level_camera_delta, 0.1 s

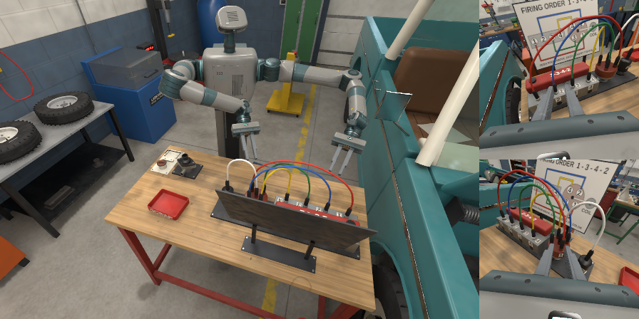R 54 687 778, 17 49 -86, -98 -1 -20, 28. L 407 685 689, -48 48 -73, -84 0 55, 29. Base. Camera 915, 0 67 74, 100 0 0

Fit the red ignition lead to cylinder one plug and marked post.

done
